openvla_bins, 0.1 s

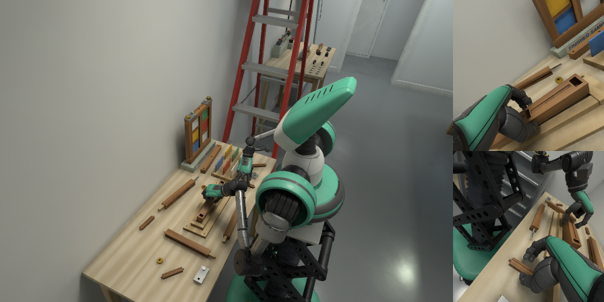R 122 166 1609, 10 81 57, -37 56 -74, 28, tips 15 26 124, 23 68 125, 6 71 126, -10 42 58, -22 41 53. L -73 240 1441, -20 70 68, 89 42 -17, 25, tips 16 -26 124, 24 -66 125, 6 -66 125, -10 -43 56, -22 -42 51. Base. Camera 1158, 5 -78 -62

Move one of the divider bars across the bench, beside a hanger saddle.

128 128 128 128 128 128 78 128 127 128 128 128 128 128 128 128 128 129 127 128 128 127 129 128 127 128 128 128 26 128 128 128 128 128 128 128 128 128 128 128 128 128 128 128 128 128 128
